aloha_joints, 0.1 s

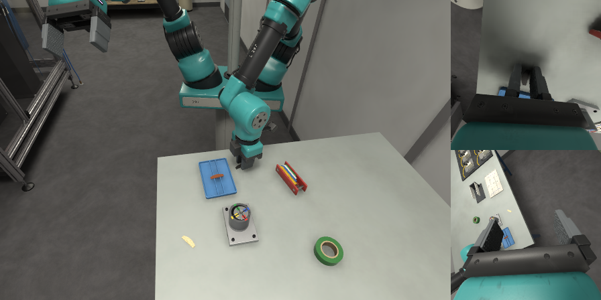R joints -4 5 118 -72 13 -111, 622 -310 1229, 79 5 -61, -7 -98 -18, 94. L joints -22 46 111 -34 35 -10, 580 51 864, 0 0 -100, 88 48 0, 19. Camera 1094 2 1431, -70 -2 -71, -4 100 2
[-0.386, 0.799, 1.946, -0.586, 0.615, -0.169, 0.20, -0.073, 0.089, 2.056, -1.257, 0.230, -1.943, 1.00]

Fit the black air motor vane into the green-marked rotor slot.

[-0.380, 0.797, 1.956, -0.595, 0.608, -0.163, 0.20, -0.073, 0.089, 2.056, -1.258, 0.231, -1.942, 1.00]
